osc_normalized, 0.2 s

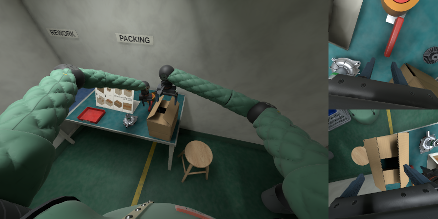R 735 42 336, 0 0 -100, 17 99 0, 110. L 924 234 107, 0 0 -100, 5 -100 0, 45. Base. Head 5 46. Camera 150 9 876, 69 6 -72, 8 -100 0

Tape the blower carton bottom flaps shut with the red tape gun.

[-0.004, -0.003, 0.003, 0.000, 0.000, 0.000, -1.00, -0.004, -0.001, 0.005, 0.000, 0.000, 0.000, 0.18, 0.020, 0.013, -0.006, 0.000, 0.000]
